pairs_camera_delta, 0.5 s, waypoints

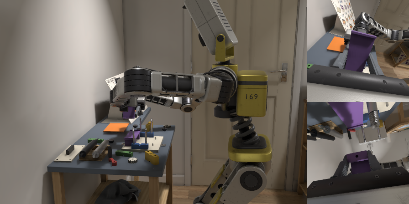R -111 59 1437, -13 53 -83, 99 1 -15, 49. L -113 10 1420, 14 14 98, 99 0 -14, 53. Base. Camera 511, -2 -98 -21

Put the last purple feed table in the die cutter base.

R: position x=+1 y=-4 z=+5 grip=+26 | L: position x=+0 y=+0 z=+0 grip=-10 | base forward=+0 left=+0 turn_left=+0.0
